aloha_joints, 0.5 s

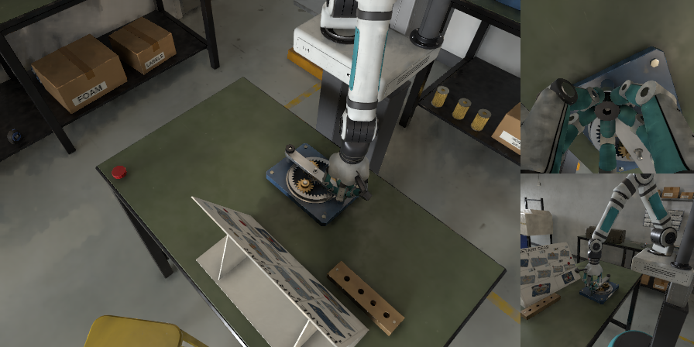R joints -44 30 126 1 23 124, 354 287 939, -1 0 -100, 15 -99 0, 20, tips 0 -18 145, 18 -5 145, 11 14 145, -10 15 145, -17 -6 145. Torso joints 795. Base. Camera 901 598 1839, -38 -45 -81, -74 67 -3
[-0.765, 0.530, 2.202, 0.020, 0.409, 2.169, 0.13, 0.000, -0.018, 0.145, 0.018, -0.005, 0.145, 0.011, 0.014, 0.145, -0.010, 0.015, 0.145, -0.017, -0.006, 0.145, 0.795, 0.000, 0.000, 0.000]

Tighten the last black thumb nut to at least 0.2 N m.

[-0.768, 0.528, 2.201, 0.003, 0.414, 2.975, 0.03, 0.000, -0.019, 0.145, 0.017, -0.005, 0.145, 0.011, 0.014, 0.145, -0.010, 0.014, 0.145, -0.016, -0.006, 0.145, 0.795, 0.000, 0.000, 0.000]
